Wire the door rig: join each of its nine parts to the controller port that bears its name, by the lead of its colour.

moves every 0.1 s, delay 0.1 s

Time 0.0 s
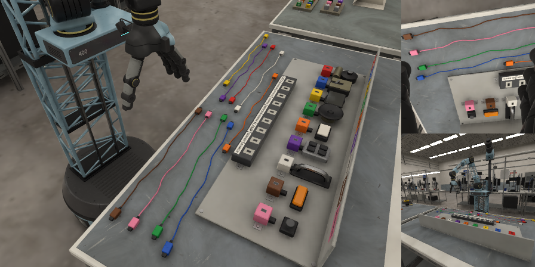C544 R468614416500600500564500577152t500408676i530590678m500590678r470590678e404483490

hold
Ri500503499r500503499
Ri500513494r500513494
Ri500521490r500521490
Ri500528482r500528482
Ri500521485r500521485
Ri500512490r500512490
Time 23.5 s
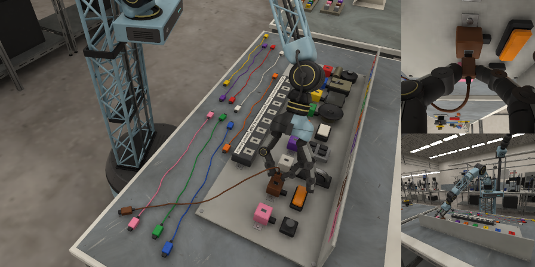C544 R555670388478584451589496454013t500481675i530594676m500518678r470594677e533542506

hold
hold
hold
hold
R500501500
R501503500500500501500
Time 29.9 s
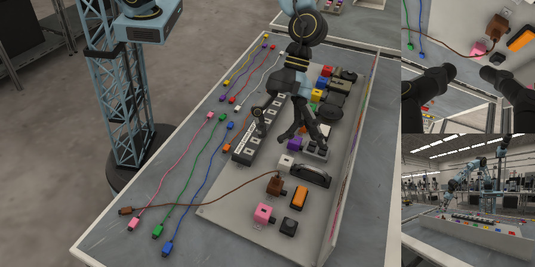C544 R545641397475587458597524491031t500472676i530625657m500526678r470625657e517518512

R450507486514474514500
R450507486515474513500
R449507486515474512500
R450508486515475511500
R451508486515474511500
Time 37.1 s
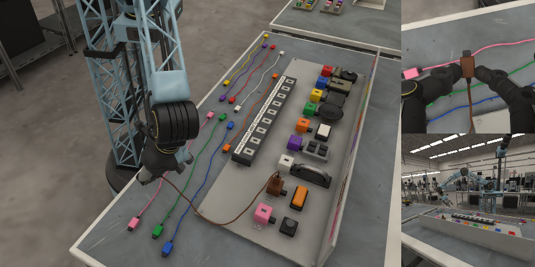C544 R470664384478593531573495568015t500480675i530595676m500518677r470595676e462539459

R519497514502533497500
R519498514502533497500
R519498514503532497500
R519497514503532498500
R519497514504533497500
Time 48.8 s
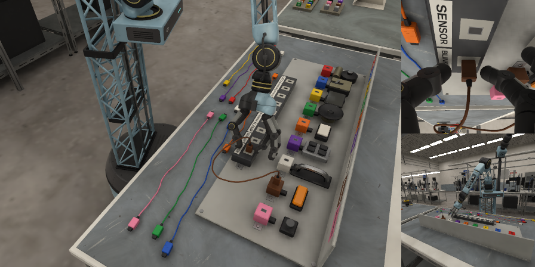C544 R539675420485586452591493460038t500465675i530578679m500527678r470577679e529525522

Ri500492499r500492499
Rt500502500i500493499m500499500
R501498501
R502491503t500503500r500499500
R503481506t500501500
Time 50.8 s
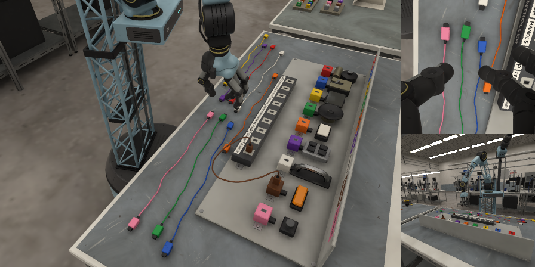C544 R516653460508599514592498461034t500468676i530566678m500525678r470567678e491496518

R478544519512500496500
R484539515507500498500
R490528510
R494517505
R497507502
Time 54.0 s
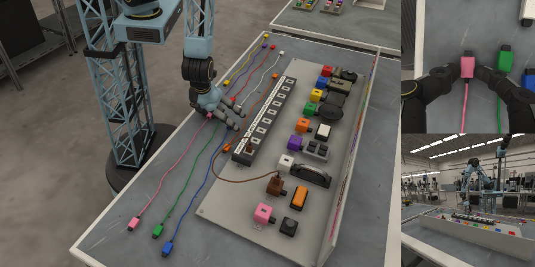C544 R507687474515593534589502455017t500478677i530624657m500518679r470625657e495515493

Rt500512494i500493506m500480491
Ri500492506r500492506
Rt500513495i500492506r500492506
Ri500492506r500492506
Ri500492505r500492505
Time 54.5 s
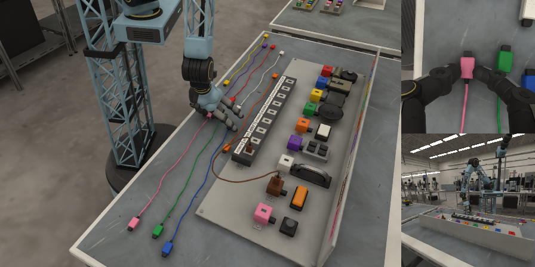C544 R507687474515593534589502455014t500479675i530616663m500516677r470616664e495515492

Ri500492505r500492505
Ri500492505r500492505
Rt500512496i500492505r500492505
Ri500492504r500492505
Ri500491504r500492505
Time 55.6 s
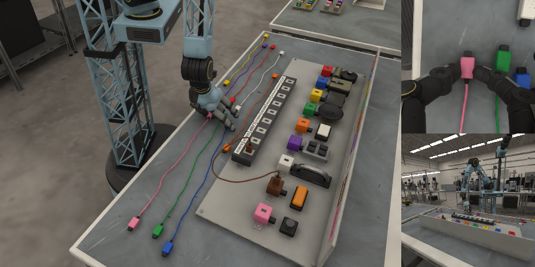C544 R508687473516593533589500455014t500479675i530594676m500516677r470604672e494515492

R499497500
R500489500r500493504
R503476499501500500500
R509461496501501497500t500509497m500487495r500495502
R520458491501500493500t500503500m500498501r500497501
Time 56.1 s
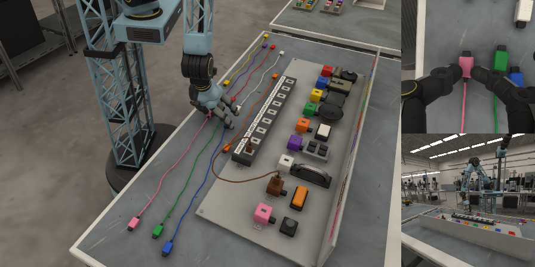C544 R508683473516593534589501455000t500484674i530594676m500506673r470598675e493512495

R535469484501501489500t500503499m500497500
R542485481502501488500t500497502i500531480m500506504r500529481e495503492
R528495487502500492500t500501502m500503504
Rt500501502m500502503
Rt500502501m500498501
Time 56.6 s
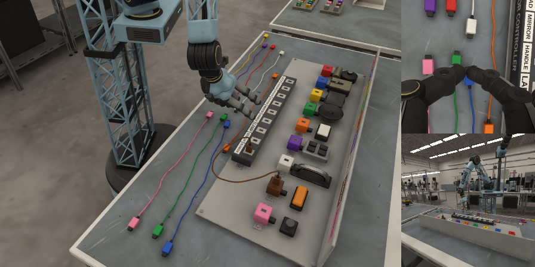C544 R523669467530589535588489454001t500484675i530616664m500509677r470615664e489507498

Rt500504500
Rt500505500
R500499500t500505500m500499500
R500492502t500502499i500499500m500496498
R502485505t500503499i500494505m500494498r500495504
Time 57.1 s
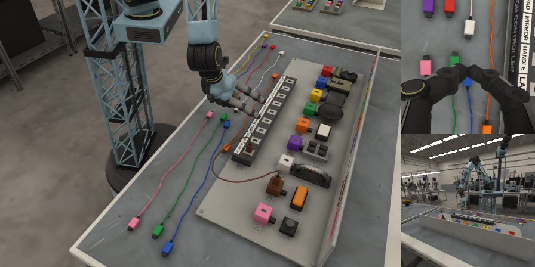C544 R523669467531588536588488454000t500487676i530625657m500508678r470624657e488507497

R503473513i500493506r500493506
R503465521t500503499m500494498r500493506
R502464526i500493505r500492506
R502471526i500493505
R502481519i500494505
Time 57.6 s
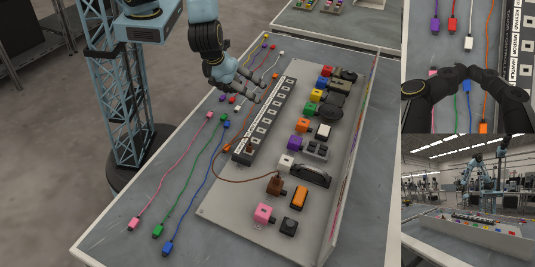C544 R524656474531588535588487454000t500488676i530617663m500507678r470617664e483497509

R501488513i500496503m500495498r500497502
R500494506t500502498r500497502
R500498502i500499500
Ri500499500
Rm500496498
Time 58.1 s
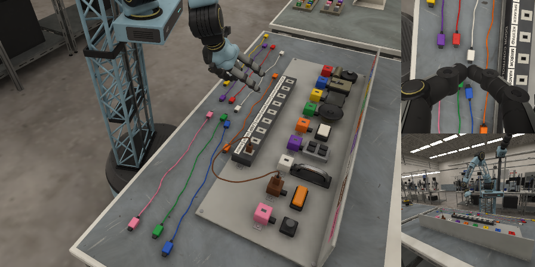C544 R524649480531588535588488454000t500487676i530611668m500507678r470611667e480492516

hold
hold
R495504497t500501499i500502499m500499499r500501499
R488510494500500501500t500494500i500507495m500507500r500506495
R478519490500500504500t500486500i500513491m500517500r500512491
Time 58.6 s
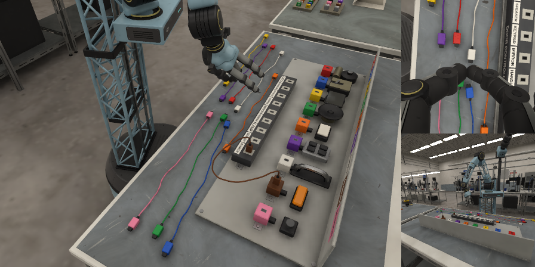C544 R523651480530588535588488455000t500487675i530611667m500507678r470611667e480493516

R471527486499499506500t500484501m500519501r500513490
R469535485498498507500i500509493
R470540485498499508500t500494500
R477539489499499507500e520524477
R484534492499499506500m500500499
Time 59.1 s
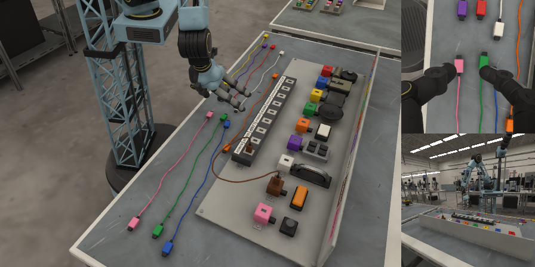C544 R509667473520592535590497456031t500472676i530624657m500526679r470624657e485500505

R491525496
R495516498
R498508500
hold
hold
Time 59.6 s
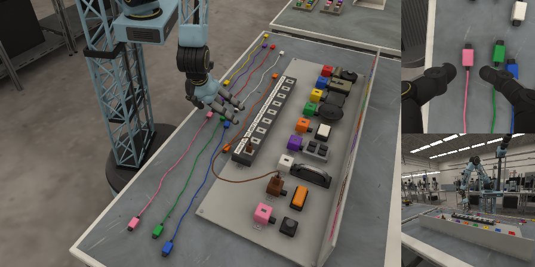C544 R505677471516592534590500457031t500472676i530625657m500526678r470624657e490508497

hold
R502505503500499501500
R504512506
R505517507500498501500
R503518505
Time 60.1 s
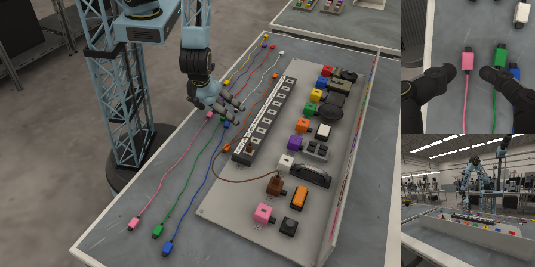C544 R506680473515593534591501458031t500472676i530625657m500526678r470624657e491510497

R502516503500499501500
R501513501
R501509500
R499506500
hold
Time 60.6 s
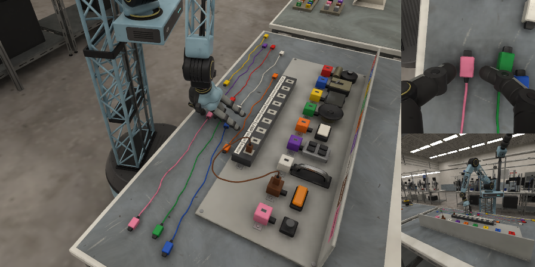C544 R507687474514593535591502459031t500472676i530625657m500526678r470624657e495515493

hold
Rt500501501m500500501
Rt500504501m500497501
Rt500504500
Rt500506500m500495500
Rt500506500m500495500
Rm500495500
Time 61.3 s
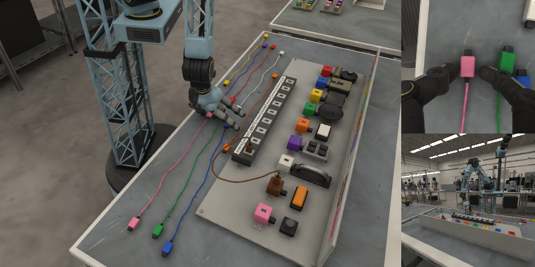C544 R507687474514593535591502459025t500475676i530625657m500524678r470624657e494515492

Rt500506500m500495500
R501501500t500506500m500495500
Rt500502499m500497499
Rt500506497i500498502m500490496r500497503
Rt500511495i500494505m500483493r500493506
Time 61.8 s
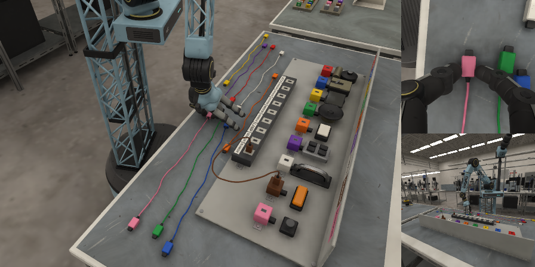C544 R507687474513593535591502459017t500479677i530625657m500519679r470624657e495515492

Rt500513495i500491508m500481492
Ri500491507r500492506
Rt500513495i500492506r500492506
Ri500492506r500492506
Ri500492505r500492505
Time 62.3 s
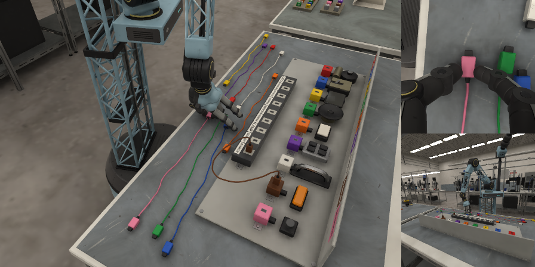C544 R507687474513593535591502459014t500480676i530614666m500517678r470614665e495515492

Ri500492505r500492505
Rr500492505
Ri500494504r500492505
R500499500i500494503r500492505
R500492500500500500500
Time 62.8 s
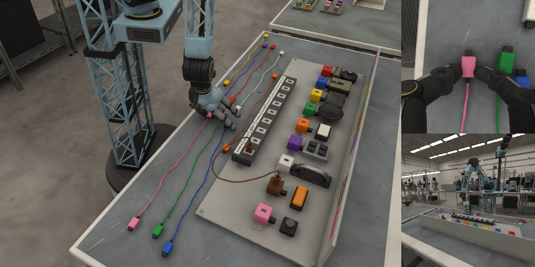C544 R507687473514593534591501459014t500480676i530604672m500518678r470607670e494515492

R501482500i500498501r500492504
R507466498500501498500t500510496i500497501m500485494
R515456494501501494500t500507498i500496502m500490497r500496502e485474522
R530463487502502490500t500506498i500497501m500491497r500496502
R544478480503503487500t500507498i500497501m500489496
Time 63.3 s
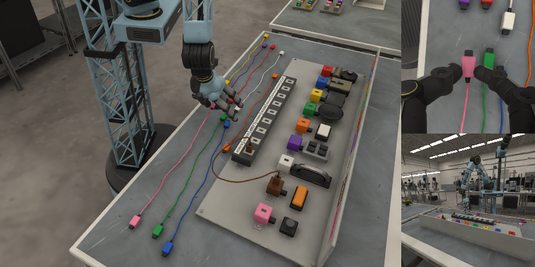C544 R510675472518592534591498458014t500480676i530598675m500518678r470598675e490507499

R553493475503503486500t500509497m500487495
R554500475502504486500t500510496m500485494
R550504478502503490500t500512496m500483493
R544504481t500513495m500482492e515518488
R533504486e515513495
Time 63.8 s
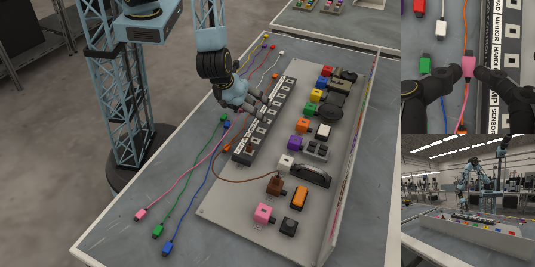C544 R534669461538585536586482453014t500480676i530595676m500518678r470595676e488511493

R522503492e510508498
R509501496t500511496m500484494e503504498
Rt500507497i500499500m500489496r500499500e500500499
Rt500505498m500492497
R500500501499500499500
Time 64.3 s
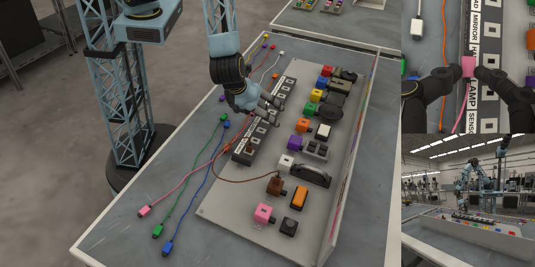C544 R544670457539585536586481453015t500480676i530594676m500518678r470594677e493515491

Ri500501500r500501499
hold
hold
R502502504
R505505508
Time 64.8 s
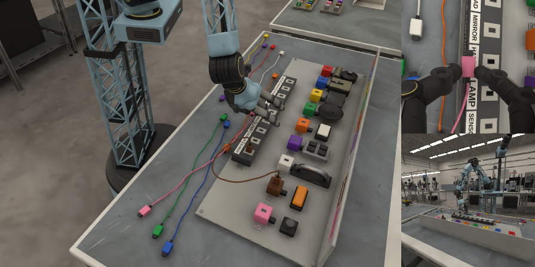C544 R545671457540585536586480453015t500480676i530595676m500518678r470595676e493515491

R507508510
R507509509
R504508505
R502507502
R501506500
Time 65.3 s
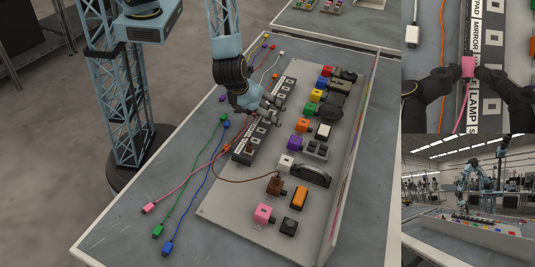C544 R547675461539585536586480453015t500480676i530595676m500518678r470595676e495516491

R501505500501500500500
R501504499506499497500
R501505498511497494500t500506498m500491497
R500506498514497492500t500508497m500489496
R500506498514497492500t500509497m500487495
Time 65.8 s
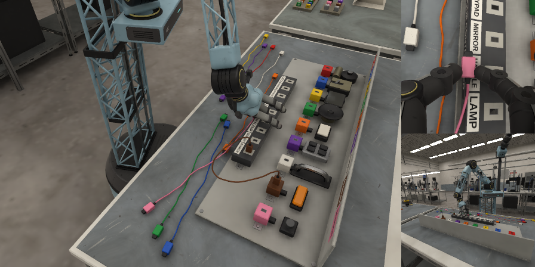C544 R548677461543579545586480453015t500480676i530595676m500518678r470595676e494521485

R500505499515497492500t500510496m500485494
R500506499515496492500t500511496m500483493e494534471
R500507498515497492500t500512496m500481493e494536472
R501507499515497492500e494538472
R501508500515497492500m500482493
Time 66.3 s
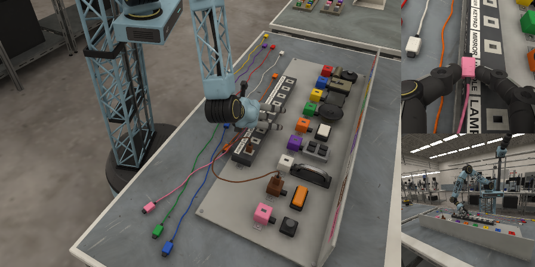C544 R548678461549558565586480453014t500480675i530595676m500518677r470595676e490536471

R501508500514497492500
R500507500509498495500
hold
R501505502
hold
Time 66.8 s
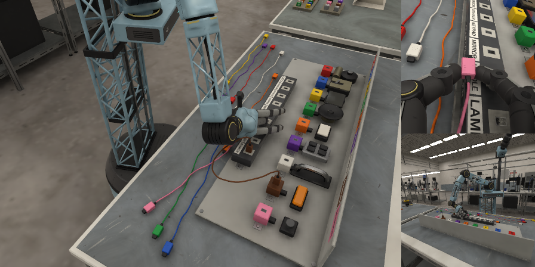C544 R548679460551542575586479453014t500480676i530595676m500518677r470595676e487550462

hold
hold
hold
R499494503t500516493i500502499m500476490r500502500
R498483502t500528486i500504498m500460478r500504498
R500470496495500503500t500533482i500503499m500454471r500503499
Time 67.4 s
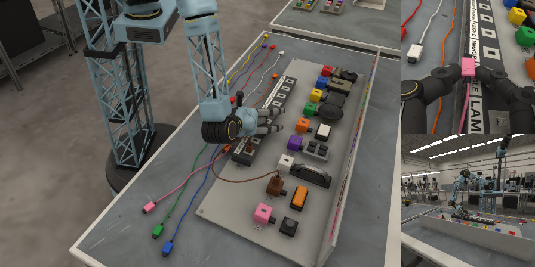C544 R548678461551543575586480453014t500480676i530595676m500517677r470595676e487549462

R500464489488500506500t500527487i500498501m500460478r500497501
R501468487480500508500t500522490i500494503m500467484r500493503
R500478490474500510500t500524489i500496502m500463481r500495502e511444548
R500484490471501512500t500528486m500458476r500498501
R500486489470502514500t500532484m500453471r500501500
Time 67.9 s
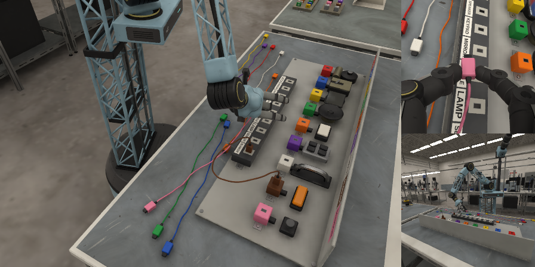C544 R548664456545569557588477459013t500481675i530593677m500517677r470593677e488527477

R499488489471502515500t500535481i500501499m500449466
R499490489473503515500t500536479m500447463
R500493490475503514500e514474547
R500496490477504514500e513481540
R500497490478504515500e515487536
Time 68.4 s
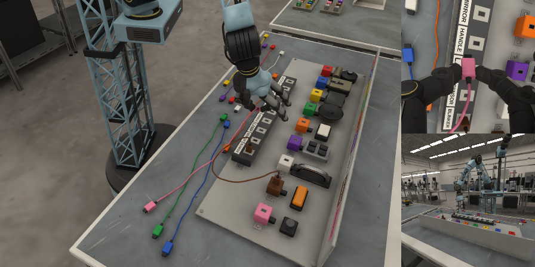C544 R547660449526595517591481464012t500482675i530594676m500517677r470594677e495507503

R501498490480504514500e519493533
R502499492482504512500e524498532
R501501492483504512500e530503533
R501502492484504512500e535508535
R501503493485505512500e539513536
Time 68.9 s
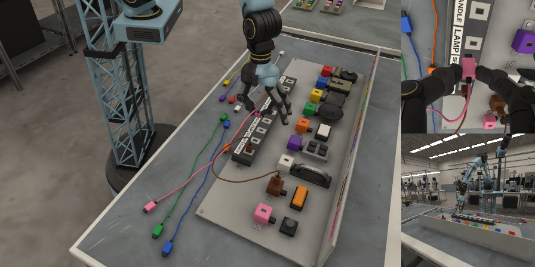C544 R547659444507599487592488462012t500482675i530595676m500517677r470594677e504503519

R501504492485505512500e542518537
R501505489485505512500e543524535
R500513481487504511500e543532523
R498520475490502509500e540536510
R497523480495501506500e529530500
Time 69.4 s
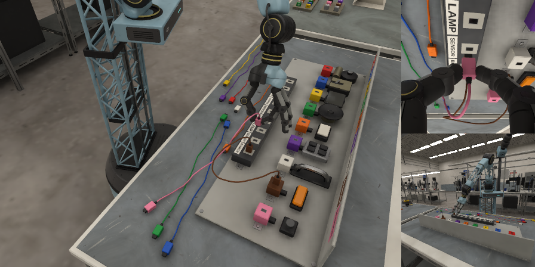C544 R547661438487592464590496457012t500482674i530595676m500518677r470594677e523512534

R498519491
R498511498
Rt500530485i500498501m500452469r500498500
Rt500525489i500492503m500458476r500494502
Rt500520492m500465482r500493503
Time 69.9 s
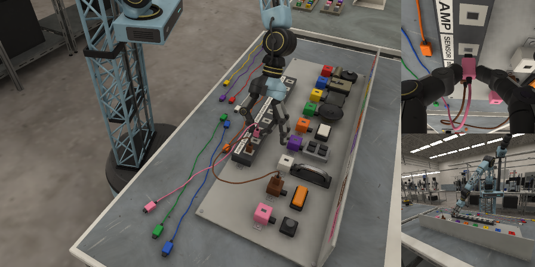C544 R546669432482590460590498456012t500482674i530594677m500518677r470593677e531521533

Rt500515495i500495502m500472487r500496502
Rt500516494i500502500r500501500
R500501500498500500500i500504498r500504498
R500502501497500500500i500505498r500505498
R500503502496501501500
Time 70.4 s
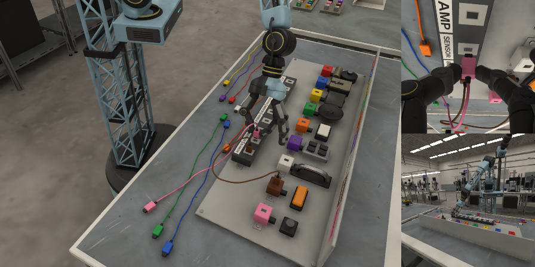C544 R546669432482589459590498456014t500481675i530590678m500518677r470590678e531521534

R500504502494501501500
R500504502494501500500t500519492i500502499m500469485r500502499
R500503502495501500500
R499502500496501501500i500501500
Rt500517493m500472487
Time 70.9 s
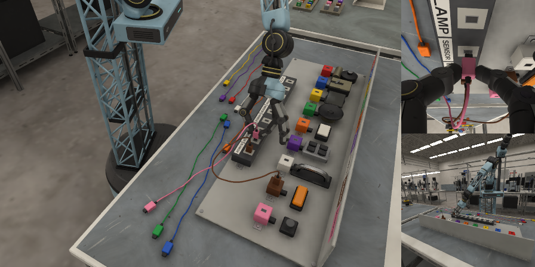C544 R546670433481586452589494455013t500481675i530594676m500517677r470594677e537526541

hold
hold
hold
hold
hold
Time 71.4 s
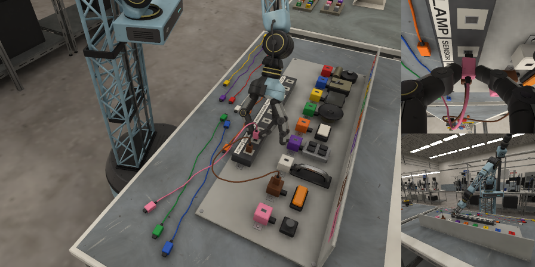C544 R546671433480585451589494455014t500481675i530594677m500518677r470594676e539528543

hold
hold
R501502500501500503500
R501503500503500506500
R502504499
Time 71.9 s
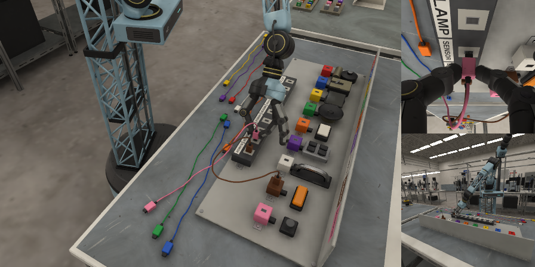C544 R546671433478585452589497455014t500481675i530594677m500518677r470594676e539528543

R500504499501500502500
R499504500
R500504500t500519492m500469484
R500504499t500522490i500500499m500464480
Rt500526488m500459476
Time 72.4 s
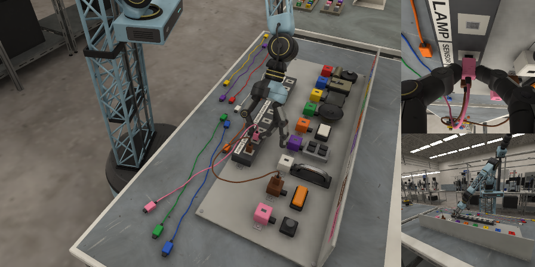C544 R546673433475585453589501455013t500481675i530594677m500518677r470594676e540531542

R499502500t500529485m500455471
Rt500533482i500501500m500451467
Rt500536480m500447463
hold
R500504500
R499507500
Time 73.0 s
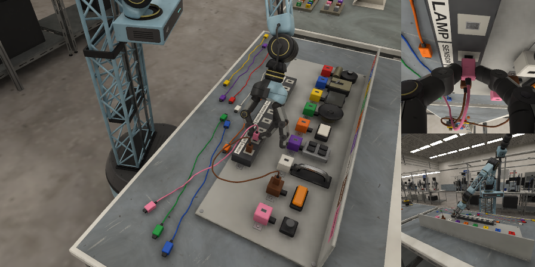C544 R546673433475585453589501455012t500481675i530595676m500517677r470594676e541531542

R499509500
R499509500
R499509499
R499508499t500536479m500448465
hold
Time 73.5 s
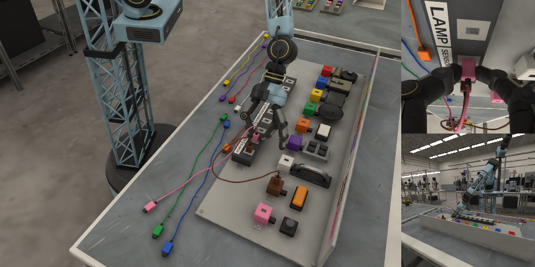C544 R546675433475585453589500455012t500481675i530595676m500517676r470594676e542533542

hold
R500506499
R500503500
R500502500
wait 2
Rt500503497i500496500m500483492r500496500
Rt500479499i500494501m500511499r500494501
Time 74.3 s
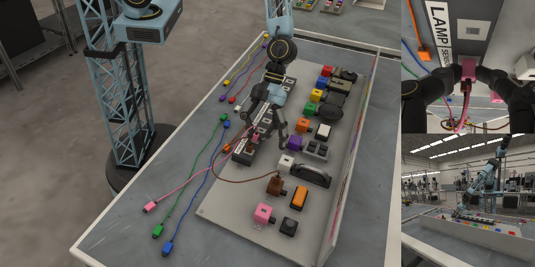C544 R546675433476585453589500455012t500482675i530595676m500517676r470594676e541532542

Rt500481498i500494501m500509498r500493501
Rt500481497i500492502m500510498r500491502
Rt500492500i500491501m500509501r500491501
Rt500501502i500492501m500502503r500491501
Rt500505503i500492501m500499503r500492500
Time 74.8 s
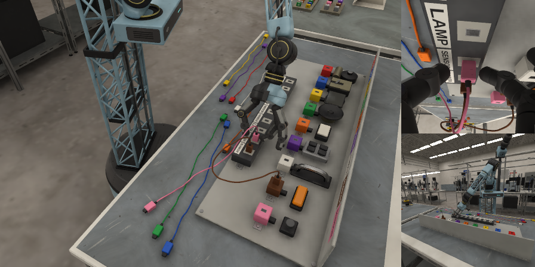C544 R546675433475585453589501455041t500462672i530584678m500526674r470583678e542533542

Ri500492500m500496502r500492500
Ri500492500r500492500
Ri500493500m500498501r500492500
Ri500493499
hold
